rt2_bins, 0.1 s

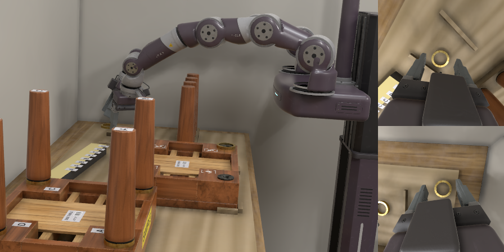R 728 -203 911, 46 13 -88, 25 -97 -1, 72. L 632 10 908, 13 -22 -97, -87 -50 0, 72. Base. Camera 344 2016 1391, 4 -97 -22, -100 -5 6

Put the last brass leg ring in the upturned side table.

0 128 128 126 127 128 127 61 128 128 125 127 128 127 59 128 128 128
